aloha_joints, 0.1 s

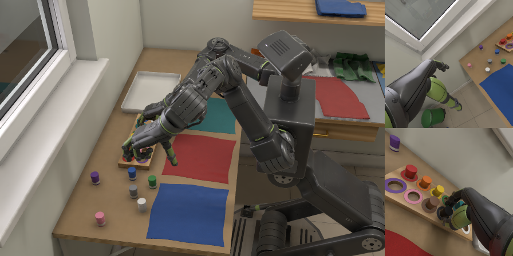R joints 97 28 -101 106 -132 72 -95, 540 -42 53, 15 1 -99, 99 8 15, 34, tips 15 22 125, 24 72 125, 7 72 125, -10 40 64, -21 39 59. L joints 146 -5 86 82 -109 -98 -79, 349 476 392, 0 0 -100, -100 0 0, 96, tips 15 12 123, 23 -106 124, 6 -106 125, -10 -40 66, -22 -39 60. Torso joints 222. Base. Camera 52 1250 1141, 19 -76 -62, -97 -23 -1
[2.557, -0.092, 1.498, 1.437, -1.896, -1.714, -1.380, 1.00, 0.015, 0.012, 0.123, 0.023, -0.106, 0.124, 0.006, -0.106, 0.125, -0.010, -0.040, 0.066, -0.022, -0.039, 0.060, 1.702, 0.480, -1.757, 1.858, -2.296, 1.253, -1.667, 0.36, 0.015, 0.022, 0.125, 0.024, 0.072, 0.125, 0.007, 0.072, 0.125, -0.010, 0.040, 0.064, -0.021, 0.039, 0.059, 0.222, 0.000, 0.000, 0.000]

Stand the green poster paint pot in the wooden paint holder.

[2.557, -0.092, 1.498, 1.437, -1.896, -1.714, -1.380, 1.00, 0.015, 0.012, 0.123, 0.023, -0.106, 0.124, 0.006, -0.106, 0.125, -0.010, -0.040, 0.066, -0.021, -0.039, 0.060, 1.705, 0.482, -1.755, 1.859, -2.292, 1.255, -1.669, 0.44, 0.015, 0.016, 0.125, 0.024, 0.078, 0.125, 0.007, 0.077, 0.125, -0.010, 0.041, 0.066, -0.021, 0.039, 0.060, 0.222, 0.000, 0.000, 0.000]
